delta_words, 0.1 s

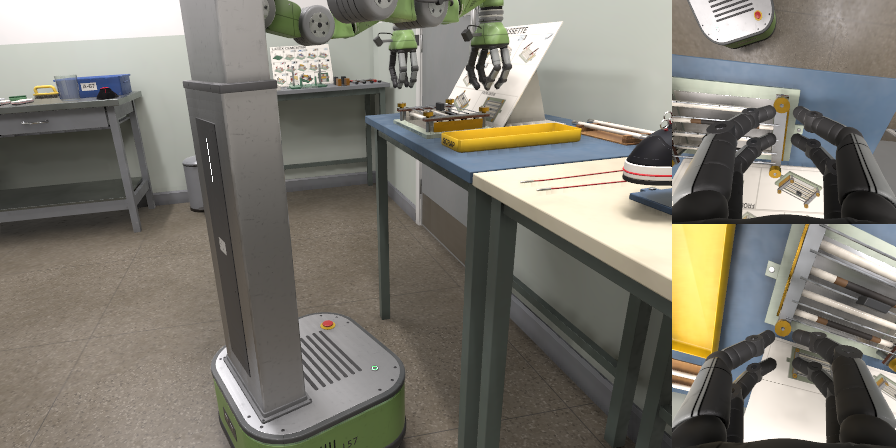R 393 112 1295, 0 100 0, -51 0 86, 18, tips 18 -17 147, 18 17 146, -18 17 146, -18 -17 146. L 198 112 1494, 0 100 0, -25 0 97, 18, tips 18 17 147, 18 -17 147, -18 -17 147, -18 17 147. Base. Camera 1055, -2 35 94, 100 6 0

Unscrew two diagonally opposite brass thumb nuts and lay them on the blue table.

R left 2 down 3 near 1 cw 6 close 1t500499499i500500500m500500500r500500500 L left 1 down 3 near 1 cw 7 open 1i500500500m500500500r500500500 B500500500
